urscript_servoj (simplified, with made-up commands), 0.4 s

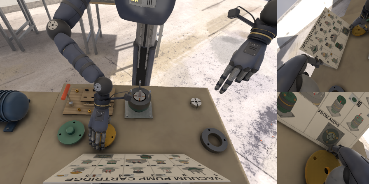R joints 57 18 -91 74 26 -55 71, 590 -31 858, -3 0 -100, 99 12 -3, 96, tips 14 -1 125, 22 117 117, 4 118 118, -13 115 118, -28 108 100. L joints 20 107 -29 125 97 -37 3, 422 370 1150, 0 0 -100, -91 42 0, 96, tips 15 12 123, 24 -105 124, 6 -106 126, -10 -40 66, -21 -39 60. Torso joints 837. Base. Camera 864 145 1490, -65 -11 -75, -23 97 6
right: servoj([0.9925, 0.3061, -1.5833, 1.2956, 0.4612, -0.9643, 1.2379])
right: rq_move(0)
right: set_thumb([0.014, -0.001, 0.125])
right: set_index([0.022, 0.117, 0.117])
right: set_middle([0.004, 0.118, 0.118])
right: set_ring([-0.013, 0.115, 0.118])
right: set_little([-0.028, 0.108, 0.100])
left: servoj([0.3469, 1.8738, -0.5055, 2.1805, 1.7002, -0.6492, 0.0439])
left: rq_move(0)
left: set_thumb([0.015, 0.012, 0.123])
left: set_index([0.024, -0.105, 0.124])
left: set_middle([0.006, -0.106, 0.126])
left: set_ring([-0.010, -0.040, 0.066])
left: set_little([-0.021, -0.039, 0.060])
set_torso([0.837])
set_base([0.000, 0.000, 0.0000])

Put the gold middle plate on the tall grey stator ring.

right: servoj([1.0068, 0.3199, -1.5743, 1.3355, 0.4685, -0.9948, 1.2352])
right: rq_move(19)
right: set_thumb([0.014, 0.039, 0.124])
right: set_index([0.019, 0.095, 0.123])
right: set_middle([0.005, 0.105, 0.121])
right: set_ring([-0.011, 0.106, 0.121])
right: set_little([-0.028, 0.111, 0.098])
left: servoj([0.3510, 1.8798, -0.5133, 2.1842, 1.7024, -0.6425, 0.0424])
left: set_thumb([0.015, 0.013, 0.123])
left: set_index([0.023, -0.105, 0.125])
